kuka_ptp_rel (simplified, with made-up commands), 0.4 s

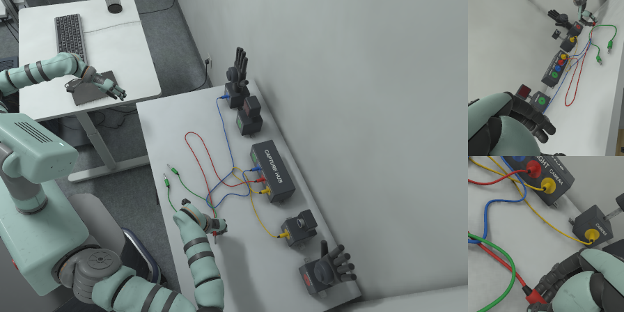R joints 70 88 -62 138 88 -107 137, 444 -299 841, -9 0 -100, 84 -53 -8, 8, tips 13 28 105, 18 49 105, 4 49 106. L joints 5 86 14 110 140 -57 -40, 485 344 928, 30 -23 -93, -45 82 -35, 24, tips 13 -21 104, 18 -57 105, 3 -58 106. Torso joints 151. Base. Camera 236 -502 1872, 39 32 -86, 74 -67 8

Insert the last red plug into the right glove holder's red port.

R: PTP_REL {A1 -0.80, A2 5.32, A3 3.95, A4 -17.29, A5 16.94, A6 11.24, A7 -47.87}
R: GRIP(0.0)
R: SET_middle({middle_x -0.4, middle_y -1.0, middle_z -0.7})
L: PTP_REL {A1 0.10, A2 -0.03, A3 -0.11, A4 -0.10, A5 0.04, A6 -0.05, A7 -0.05}
L: GRIP(24.1)
